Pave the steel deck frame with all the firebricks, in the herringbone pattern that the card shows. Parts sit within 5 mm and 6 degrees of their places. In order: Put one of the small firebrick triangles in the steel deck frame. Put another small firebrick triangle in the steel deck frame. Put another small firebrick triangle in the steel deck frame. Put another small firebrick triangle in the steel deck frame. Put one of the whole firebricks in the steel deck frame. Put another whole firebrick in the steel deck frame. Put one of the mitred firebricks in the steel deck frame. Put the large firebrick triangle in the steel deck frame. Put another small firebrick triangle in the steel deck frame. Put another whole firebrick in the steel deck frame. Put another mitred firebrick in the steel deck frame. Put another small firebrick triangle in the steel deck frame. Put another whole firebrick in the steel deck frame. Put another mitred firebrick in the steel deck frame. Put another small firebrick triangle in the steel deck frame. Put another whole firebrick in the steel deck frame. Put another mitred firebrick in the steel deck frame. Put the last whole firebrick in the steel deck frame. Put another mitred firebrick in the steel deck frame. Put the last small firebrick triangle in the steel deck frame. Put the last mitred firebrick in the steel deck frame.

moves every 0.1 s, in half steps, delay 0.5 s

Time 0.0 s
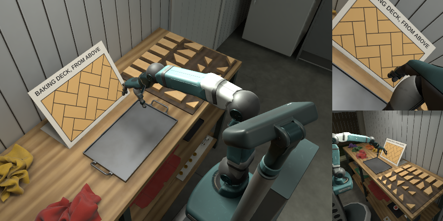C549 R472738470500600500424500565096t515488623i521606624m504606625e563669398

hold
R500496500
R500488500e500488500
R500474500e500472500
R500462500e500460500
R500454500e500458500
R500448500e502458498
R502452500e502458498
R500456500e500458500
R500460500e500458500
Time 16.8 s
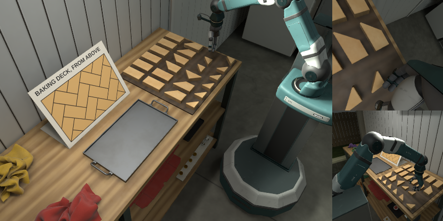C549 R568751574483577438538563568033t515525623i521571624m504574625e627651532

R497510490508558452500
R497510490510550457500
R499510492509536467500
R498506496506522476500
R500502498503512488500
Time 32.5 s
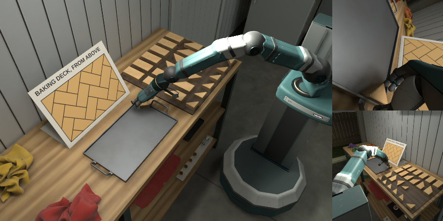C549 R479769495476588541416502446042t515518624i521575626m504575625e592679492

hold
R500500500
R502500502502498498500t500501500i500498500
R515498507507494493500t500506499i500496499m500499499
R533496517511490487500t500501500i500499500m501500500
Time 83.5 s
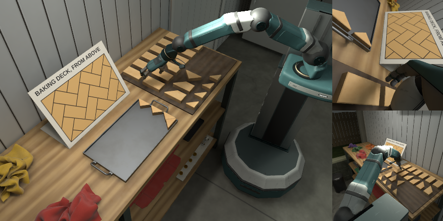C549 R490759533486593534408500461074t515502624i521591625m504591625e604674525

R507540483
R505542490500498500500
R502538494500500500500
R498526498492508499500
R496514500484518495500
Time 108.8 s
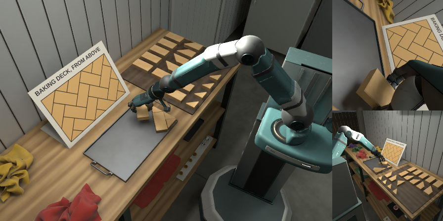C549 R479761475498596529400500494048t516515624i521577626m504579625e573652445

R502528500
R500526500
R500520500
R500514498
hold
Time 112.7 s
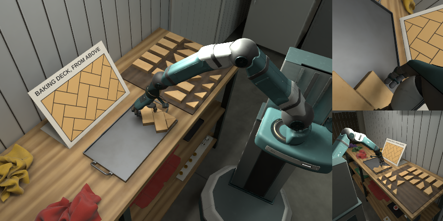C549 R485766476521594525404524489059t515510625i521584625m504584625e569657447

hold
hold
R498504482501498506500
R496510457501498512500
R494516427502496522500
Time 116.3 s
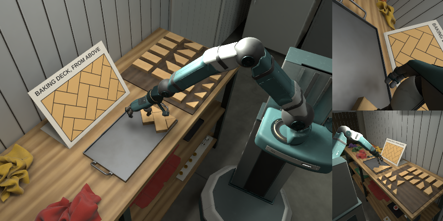C549 R476762466496596526400499492062t515509625i521585626m504585625e572653443

hold
R500500498500500500500
hold
hold
hold
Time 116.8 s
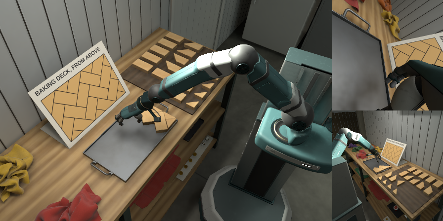C549 R467761456495596526401499484063t515508625i521586626m504586625e567657439

B497500500
B490500499
B483500499
B476500498
B469500498
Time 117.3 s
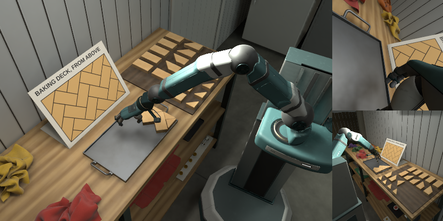C549 R467761456495596526401499484063t515508625i521586626m504586625e567657439

B462500497
B456500497
B451500497
B446500496
B441500495
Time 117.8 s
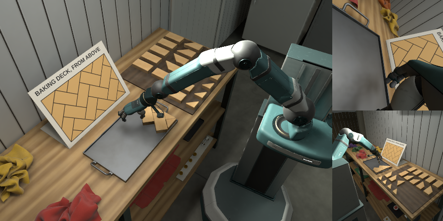C549 R471761464495596526401499484063t515508625i521586626m504586625e570657445

B437500495
B434500495
B431500495
B429500495
B428501495
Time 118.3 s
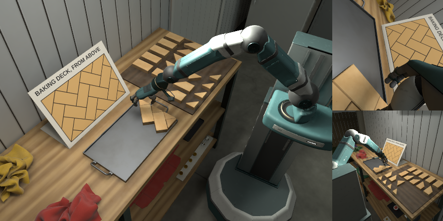C549 R483761488495596526401499486063t515508625i521586626m504586625e582657467

B427501494
B426500496
B427500497
B429500495
B431500495
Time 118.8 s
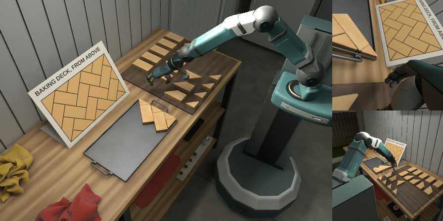C549 R502761523495596526401499487063t515508625i521586626m504586625e599657499

B434500495
B437500495
B441500496
B446500496
B452500496
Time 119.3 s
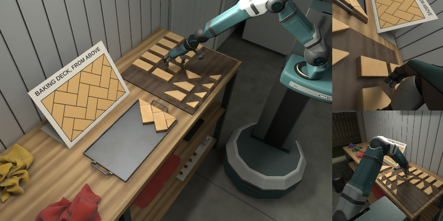C549 R522761560496596526401499489063t515508625i521586626m504586625e619657534

B457500497
B463500497
B470500497
B476500498
B483500499
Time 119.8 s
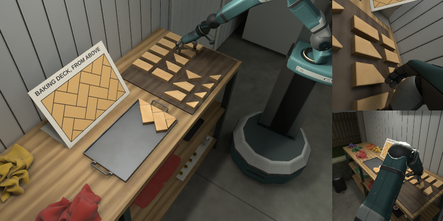C549 R539761590496596526400499491063t515508625i521586626m504586625e636657564

B491500500
hold
hold
hold
hold
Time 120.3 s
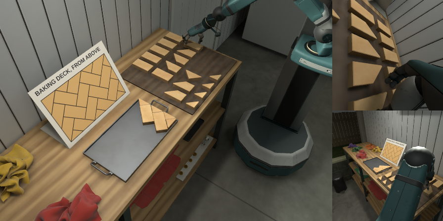C549 R548761606496596526400499491063t515508625i521586626m504586625e646657580

hold
hold
R491500485502494500500
R481498468504488500500
R469498443508480503500
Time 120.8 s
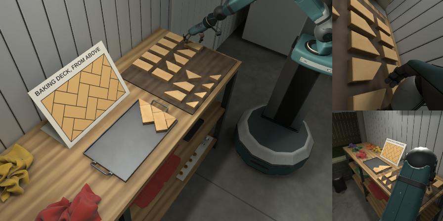C549 R549761607496596526400499491063t515508625i521586626m504586625e647657582

R458498422512474505500
R448496407514468505500
R440496399516466505500
R439496395515466507500
R441496393515466507500
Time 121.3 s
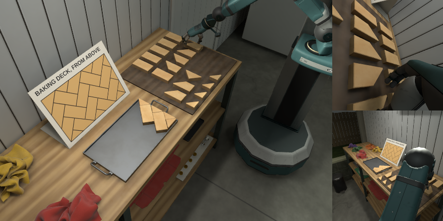C549 R546761602495596528401499486063t515508625i521586626m504586625e646657581

R446496399515468507500
R453496412513474507500
R463498433509480507500
R476498454506488504500
R490500475502494502500
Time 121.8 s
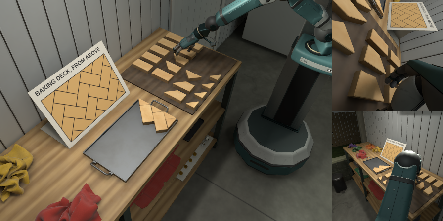C549 R530760578480591537410498457063t515508625i521586626m504586625e640663571

hold
hold
R500498498
hold
hold
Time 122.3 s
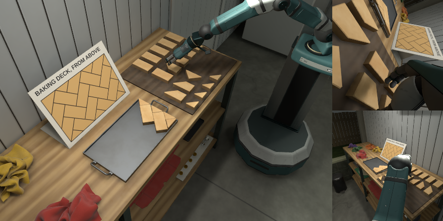C549 R519759560469586541420499440063t515508625i521586626m504586625e635671563

R507514491502498500500
R514530481502496502500
R512540481502496502500
R507542491
R502542496500500498500
R500536498496502498500
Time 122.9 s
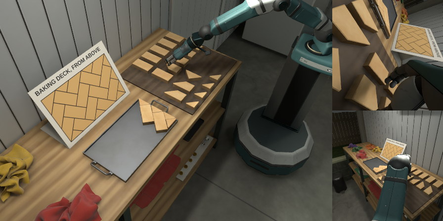C549 R519759560468586540420499440063t515508625i521586626m504586625e635671563

R498522500489512493500
R496508502479522486500
R490502503471532482500
R488500503467538481500i501502499
R490496503465544483500
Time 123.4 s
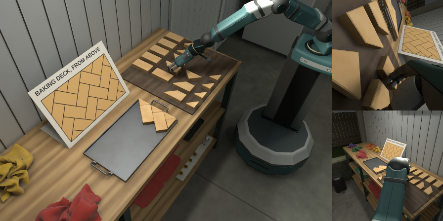C549 R521769556467585540422499438063t515508625i521586626m504586625e633674561

R490496503465546487500t500503500i500501500m500498500
R490498503467544491500t501507500i499497500m500497500
R492500503470542496500t501509499i499495500m500496499
R494500503476532498500t501507500
R496500504482524501500t500505500i500497500m500495500
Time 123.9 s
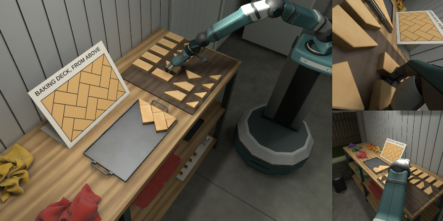C549 R521772556486595527410499457063t515507625i521584626m504587625e631680562

R496500504480526500500t500502500m500495500
R496500506476532502500t500502500i501500500
R495500508478530502500t500501500i500501500m500496500
R498500506484520503500i500502500m500497500
R500500502498504500500t500501500
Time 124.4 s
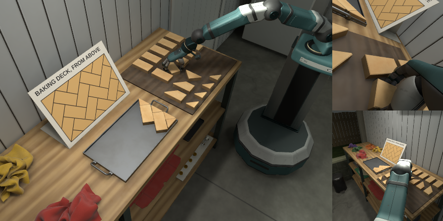C549 R519772556498600501400499495057t515511624i521581625m504586625e629684563

R500500498510488499500
R498500496516480497500
R498500496514480497500i500501500
R500500498510488499500
hold
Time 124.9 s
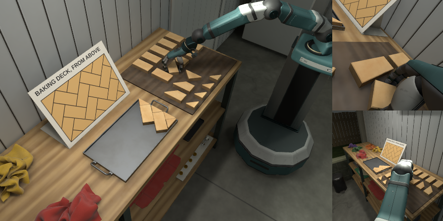C549 R518771556495599484402498519058t515510625i521581625m504584625e629683565

hold
R500500500500500500500
hold
R500500500504494500500m499500500
R500500502510486501500t500499500i500502500m500502500
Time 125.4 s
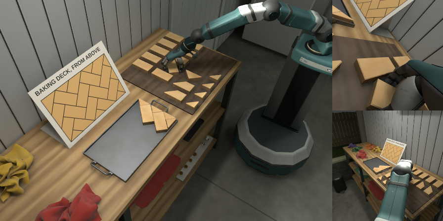C549 R518772556498600493400499506057t515510624i521582625m504582625e629685564

R500500506518478499500t500498500
R499502508522472500500i500502500m500502500
R500502506520476500500
R500500502514482501500m500501500
R500500502508490501500
hold
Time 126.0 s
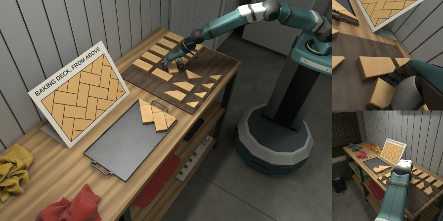C549 R518772556498600499400498498058t515510624i521583625m504583625e629685564

hold
hold
Rt500505500i500495500m500495500
hold
Ri500495500m500495500
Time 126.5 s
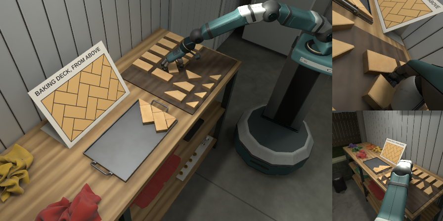C549 R517772558497599512402500481061t515509625i521585625m504585625e628686564

Rt500504500i500495500m500495500
Rt500504500i500495500m500495500
Rt500502500i500499500m500499500
Rt501509499i500495499m500498499
Rt501517498i500491499m500496499
R500496500t501519497i500489498m500494498
R500488498t501519496i500487498m500492498
R500474498t501519497
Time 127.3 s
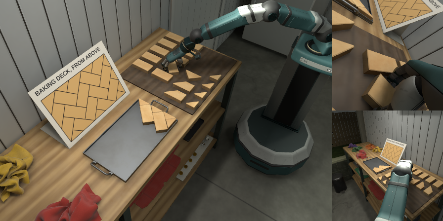C549 R517772558497599511402500482049t515514625i521578625m504579625e628686564

R500460500
R500452500
R502454500
R500464500
hold
R500494500
hold
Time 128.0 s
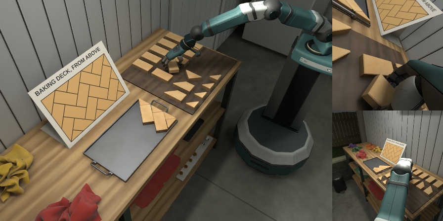C549 R517766558497599511402499482048t515515624i521578625m504578625e629684564

hold
hold
hold
R500498502
hold
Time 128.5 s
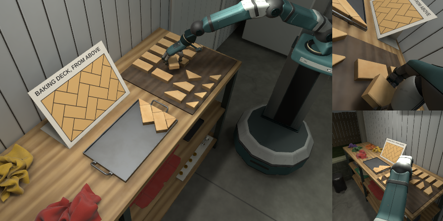C549 R517761558497599511402500482048t515515624i521577625m504578625e630680564

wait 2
R509500509
R517502517
R520502520500502500500
R519504518500502500500
R511502511
hold
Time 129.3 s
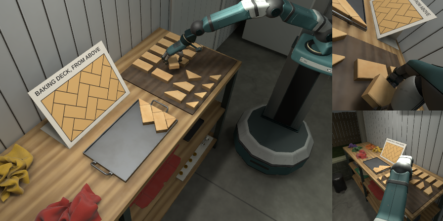C549 R518761558497599511402500482048t515515624i521577625m504578625e630680564

hold
hold
R502498502 B502500499
B509500500
B518500500
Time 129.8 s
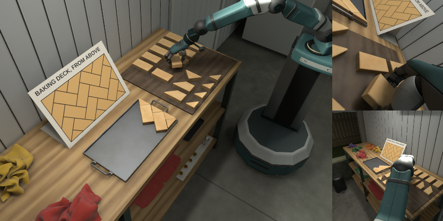C549 R521762562497599512401499483048t515515624i521577625m504578625e633676566

B528500500
B537500500
B546500500
B553500501
B559500501
B563500500
